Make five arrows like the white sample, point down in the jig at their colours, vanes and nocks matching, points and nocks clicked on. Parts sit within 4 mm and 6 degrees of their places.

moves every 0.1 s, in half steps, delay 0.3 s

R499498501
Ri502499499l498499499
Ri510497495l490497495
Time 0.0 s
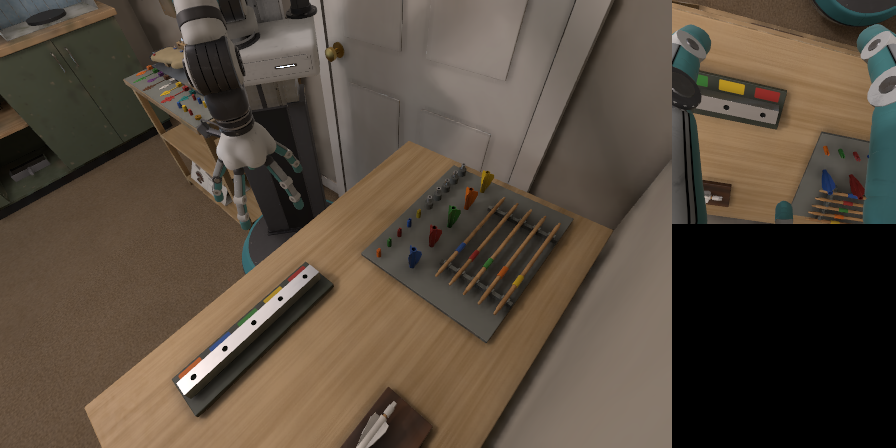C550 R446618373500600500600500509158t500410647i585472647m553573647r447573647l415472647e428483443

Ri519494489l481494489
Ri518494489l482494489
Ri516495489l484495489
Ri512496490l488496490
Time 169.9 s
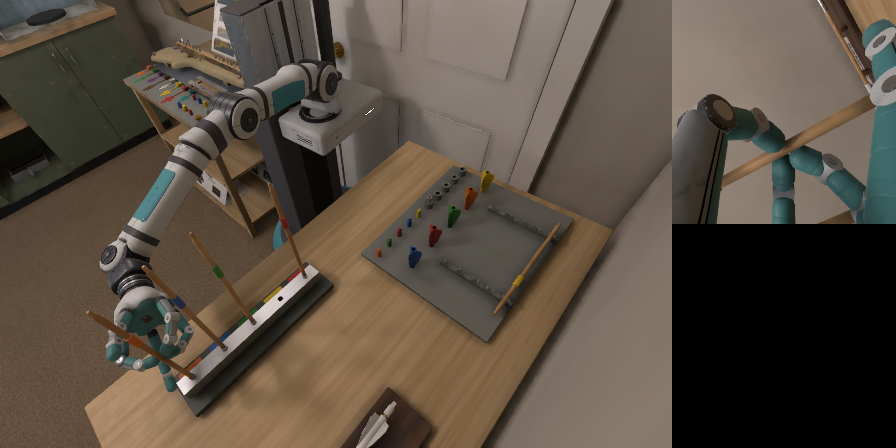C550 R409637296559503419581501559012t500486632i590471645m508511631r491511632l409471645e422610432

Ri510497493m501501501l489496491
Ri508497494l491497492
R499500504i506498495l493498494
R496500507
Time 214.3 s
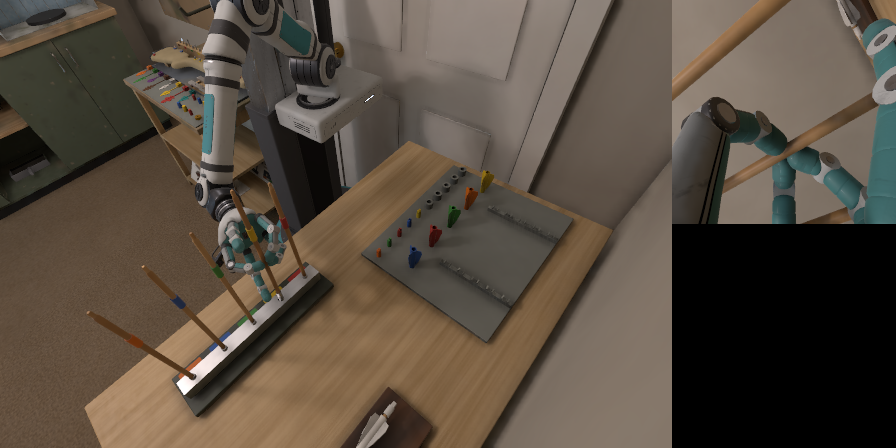C550 R450631335558502419581500558005t500490631i589471645m506508631r494508632l411471645e441555450

R501498501
R501496501
hold
hold
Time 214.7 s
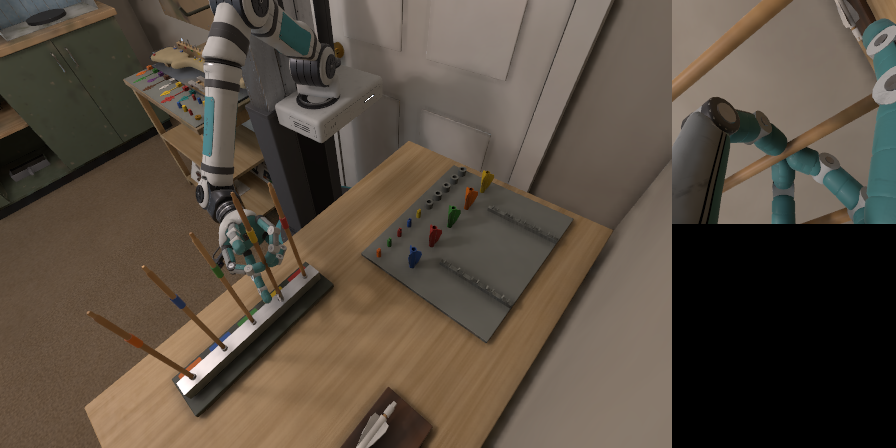C550 R450632335558502419581500558005t500490631i589471645m505508631r493508632l411471645e441556450

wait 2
R500496503
R500492503
R500488503
R500484503500500497500
R501486501
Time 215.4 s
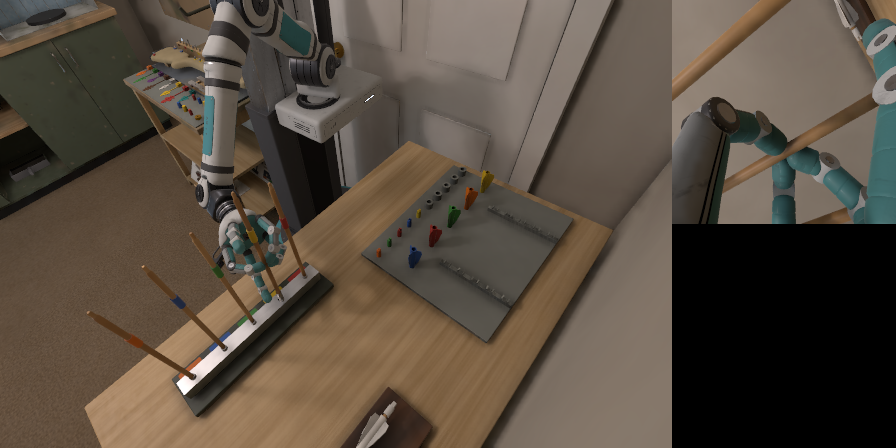C550 R450631335558502419581500558005t500490631i589471645m506508631r494508632l411471645e441555450

R501490501
hold
hold
hold
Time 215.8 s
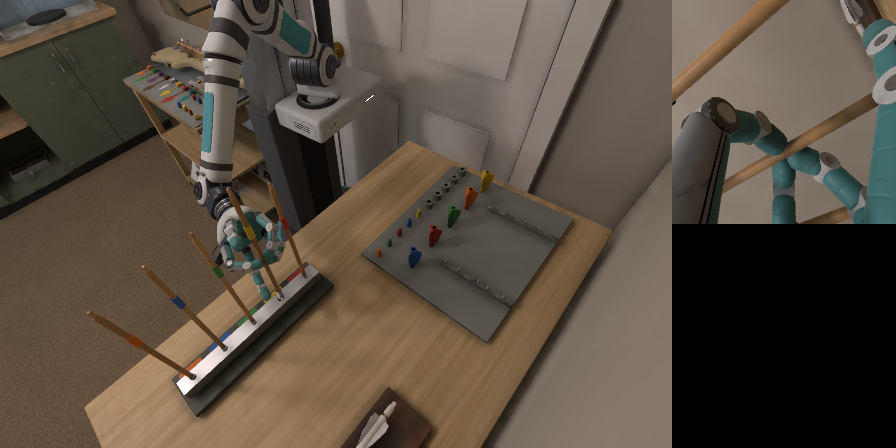C550 R450629335558501419581499558005t500490631i589471645m506508631r494508632l411471645e441554451

R499498504
R498500506
R495500509
R494502510500500503500
R495502509
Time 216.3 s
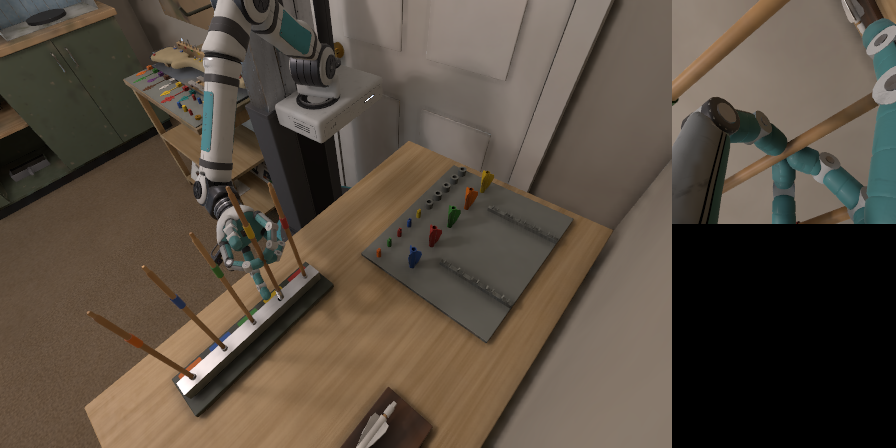C550 R449629336558501419581499558005t500490631i589471645m506508631r494508632l411471645e441554451

R496504507m495488491r506488491
R498508506
R500510503
R501508501
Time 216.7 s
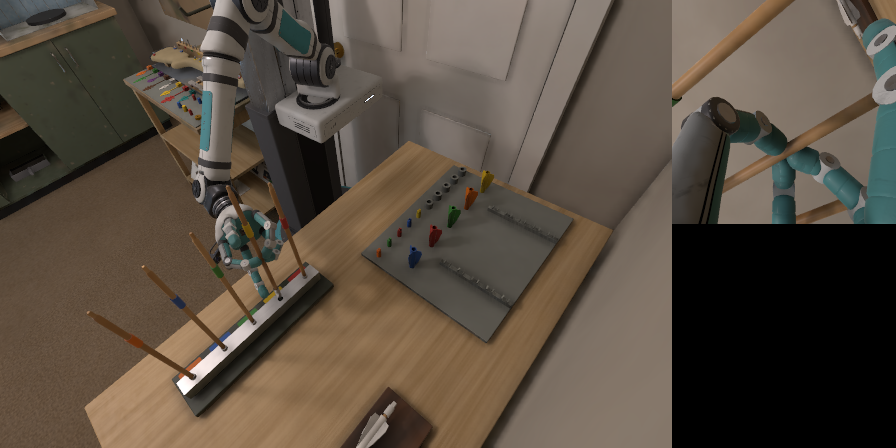C550 R448630337558502419581500558005t500490631i589471645m506508631r494508632l411471645e440554451

R501508501
R500508503
R500508503
R500508503
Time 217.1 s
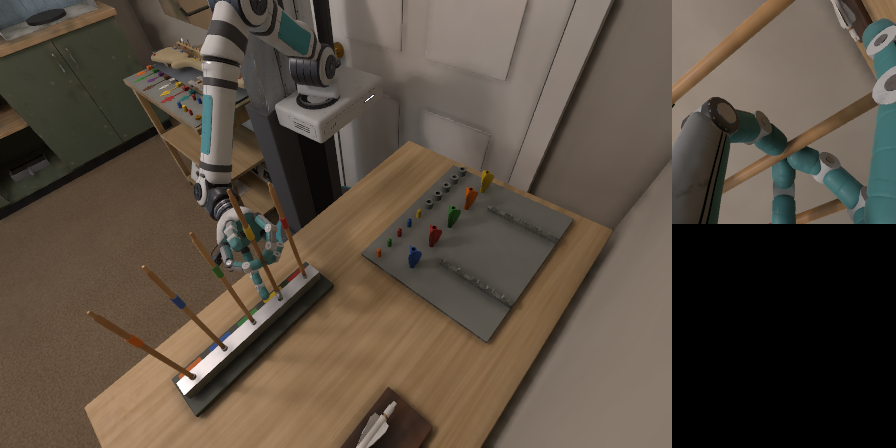C550 R448632337558502419581500558005t500490631i589471645m506508631r494508632l411471645e440555450

R500510503
R501508501
hold
hold
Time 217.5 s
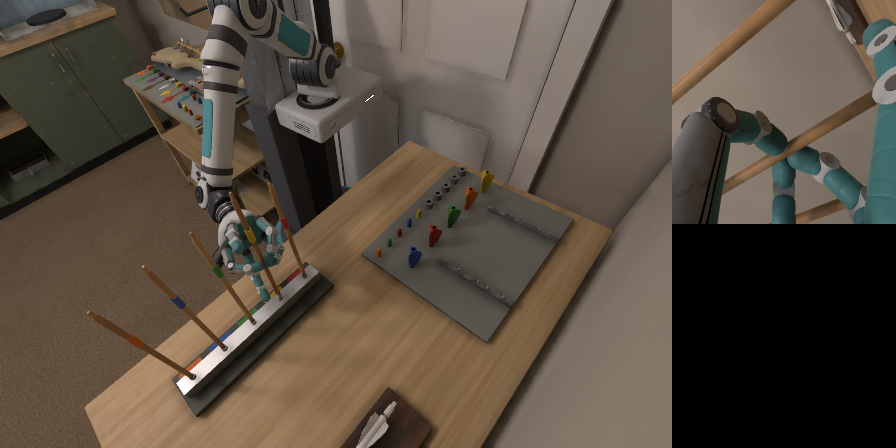C550 R448635337558502419581500558005t500490631i589471645m506508631r494508632l411471645e439557449

R500498503
R500502503
R500506500
R501506499
R503506500t500512490m496491493r505491493
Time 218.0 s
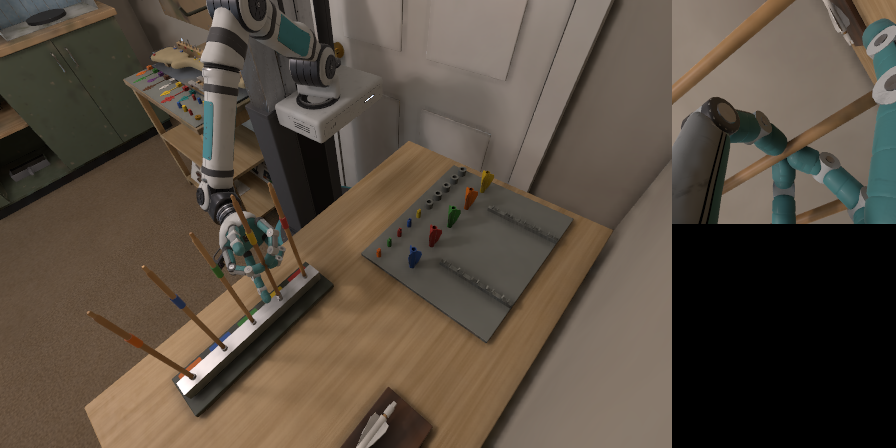C550 R448636337558502419581500558005t500490631i589471645m506508631r494508632l411471645e439557449

Rt500504497m498497498r502497498
Rt500499500m500500501r500499500
Rm500501500r500501500
Rt500500499m500501499r500501499
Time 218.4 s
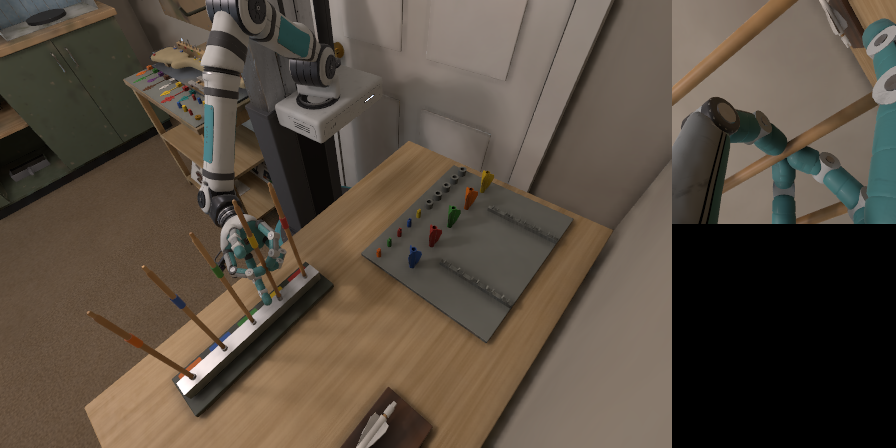C550 R448637337558502419581500558005t500489632i589471645m506508632r494508632l411471645e439558448

Rt500500499m501501499r500501499
Rt500498499i502500499m502502499r498502499l498500499
Rt500495500i509497495m503503500r497504500l491497495
Rt500494500i513496493l485495491
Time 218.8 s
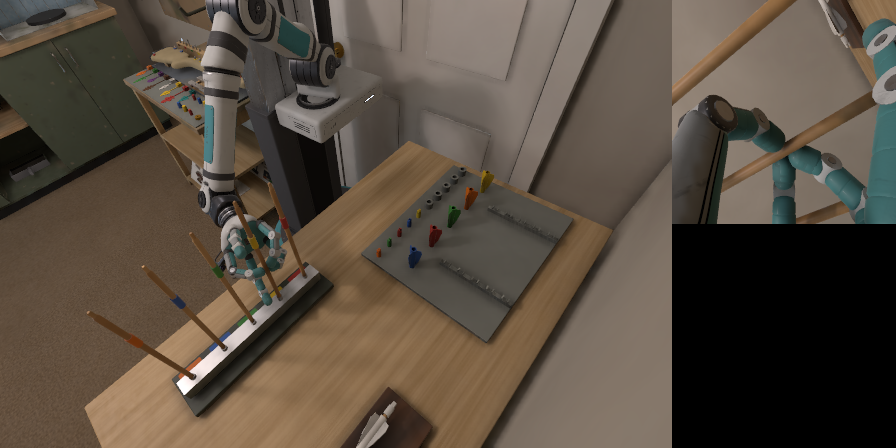C550 R448637337558502419581500558009t500487632i589471645m507510632r493510633l411471645e439558448

Rt500497501i517494490m502503501l485495490
Ri512496492l486496490
Ri511497492l490497492
Rl493498494
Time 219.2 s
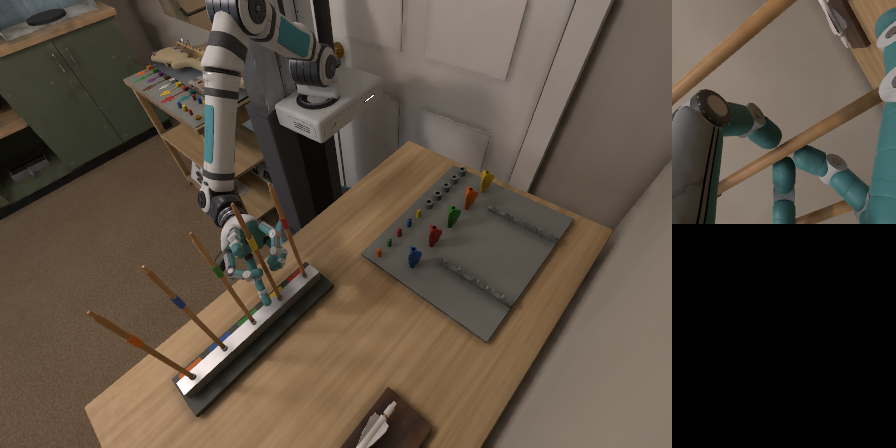C550 R448637337558502419581500558018t500482632i601467638m510513632r490514632l398467638e439558448

Ri506498495
Rl498499498
hold
hold
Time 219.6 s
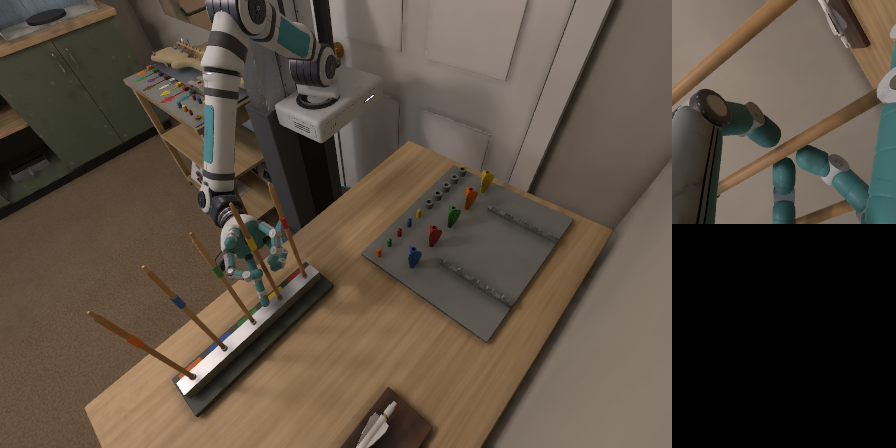C550 R448637337558502419581500558019t500482633i610465632m510514632r490514633l389464630e439558448

R499500501
hold
R498500506
R491496516
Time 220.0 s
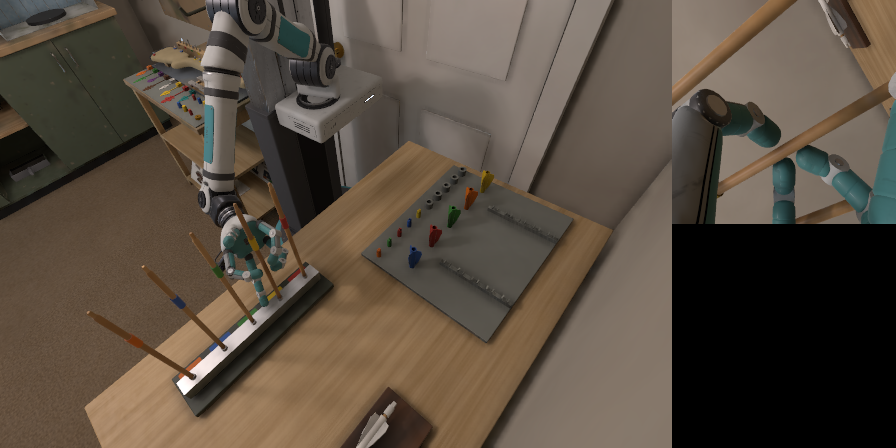C550 R448637337558502419581500558019t500482633i612463630m510514632r490514633l388464629e439558448

R484490524499500501500
R480472528496500504500
R480450528495500509500t500498500m501502500r499502500
R484424524491500516500r498502500
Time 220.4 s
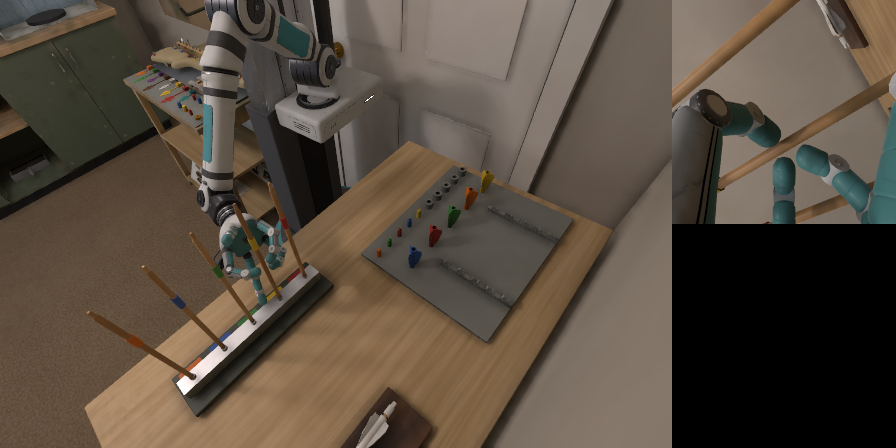C550 R446637339558502419581500558019t500482633i613463629m510514632r490514633l388463629e438557449

R492400515486500525500
R498384509485500529500m501501500r499501500
R503376505483502531500
R513374501483504531500
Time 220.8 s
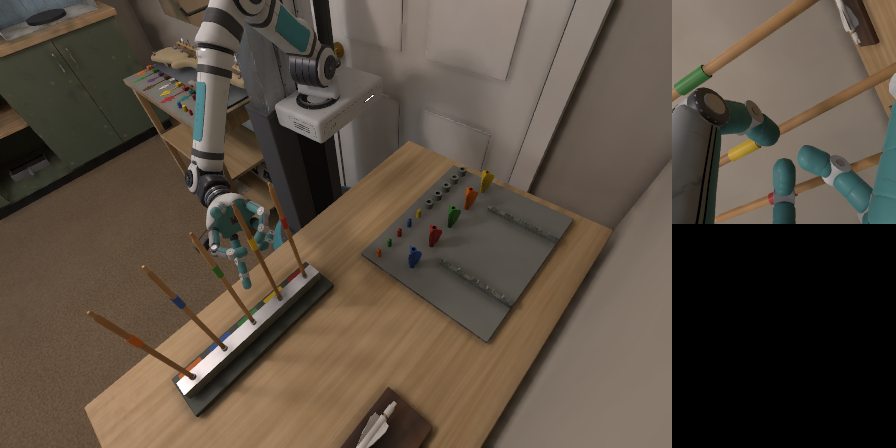C550 R443622344558504418581514557023t500480633i613463629m511516632r489516633l388463629e440548459

R523374499483504528500
R535378497483504525500
R548384494486506522500
R565394491490508515500
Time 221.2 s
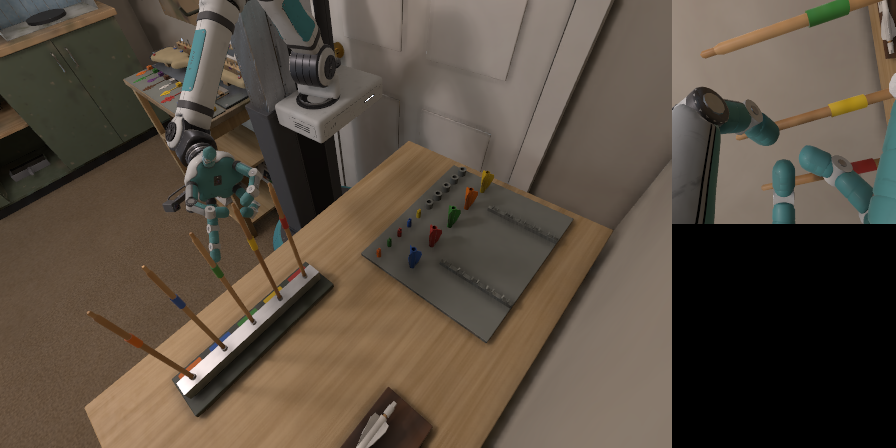C550 R445596344555506416576538553024t500480633i613463629m512516632r488516633l388463629e449538474

R579408490493508507500
R593434489503508497500
R603458490513510485500
R604488491523514475500
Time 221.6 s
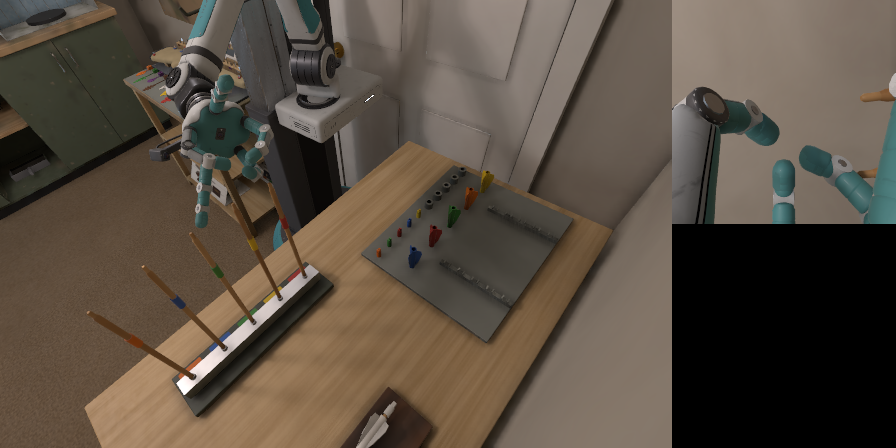C550 R458573342550506413573551545024t500480633i613463629m512516632r488516633l388463629e458533486

R599512494528516466500
R586530499532518461500
R575540503535518461500
R565546505536520460500
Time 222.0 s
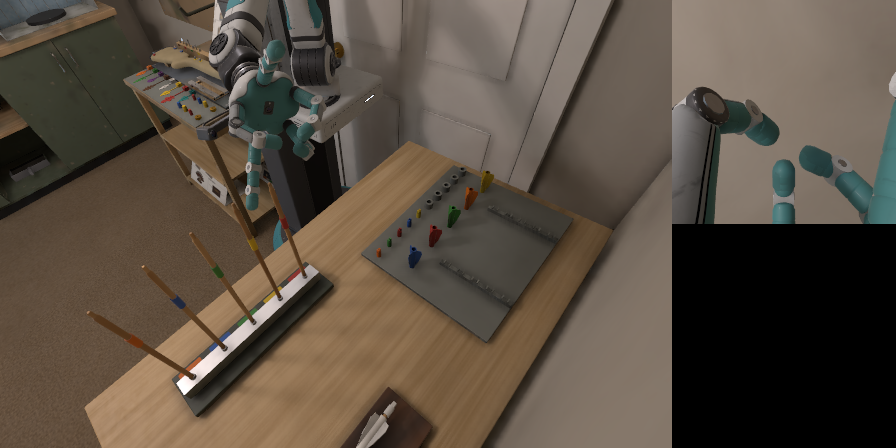C550 R480570339542511410585530544024t500480633i613463629m512516632r488516633l388463629e464532492

R559550509536522460500
R555550514535522461500
R553548515533522463500
R552548517533524463500
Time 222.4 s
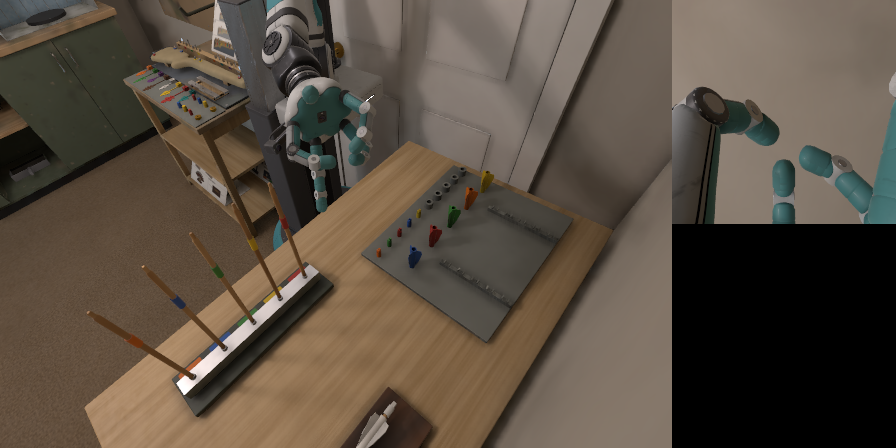C550 R494580340534523409594492533024t500480633i613463629m512516632r488516633l388463629e466531493

R549548520536526462500
R548548524536526462500
R548546524533528463500
R548548527533528465500
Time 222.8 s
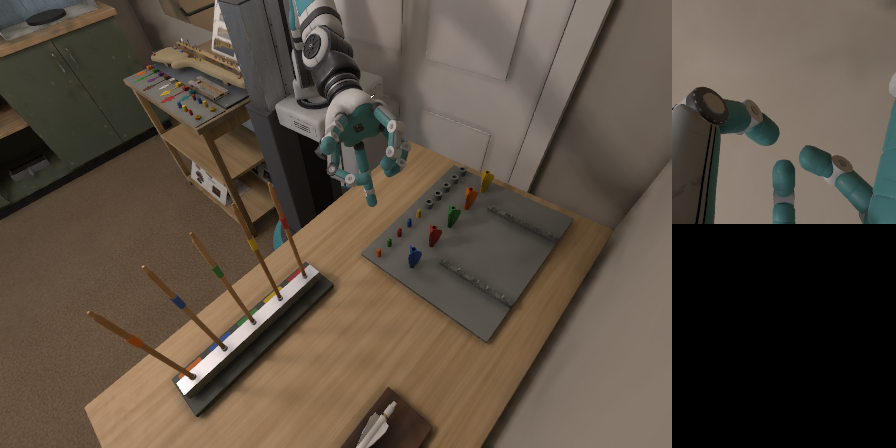C550 R505591344526538411591460509024t500480633i613463629m512516632r488516633l388463629e468532493

R548548530533530465500
R547548534533532465500
R549546535532532467500
R548544537532534470500
